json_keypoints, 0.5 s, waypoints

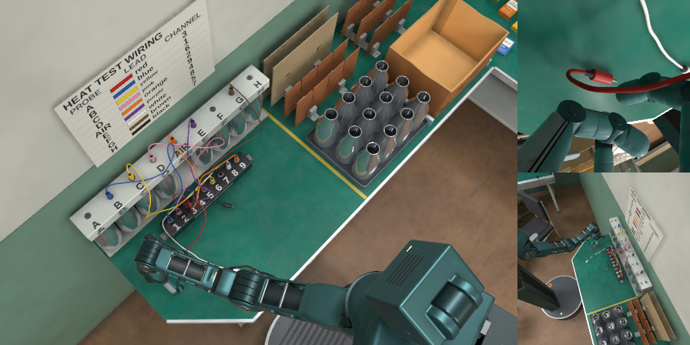R 546 108 40, -41 -18 -89, -81 -36 45, 31, tips 0 29 106, 18 11 136, -18 11 136. Base. Camera 204 224 1505, 21 -33 -92, -84 -54 1
{"arm": {"points": [595.3, 129.8, 146.7, 566.3, 116.9, 28.2, 524.7, 98.4, 51.3], "thumb": [0.0, 29.4, 106.4], "index": [18.2, 10.5, 136.3], "middle": [-18.3, 10.6, 136.1]}, "base": [0.0, 0.0, 0.000]}

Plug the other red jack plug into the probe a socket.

{"arm": {"points": [596.8, 129.7, 104.4, 567.8, 116.8, -14.1, 526.0, 98.2, 9.2], "thumb": [0.0, 29.3, 104.5], "index": [18.6, 10.3, 136.4], "middle": [-18.8, 10.4, 136.3]}}
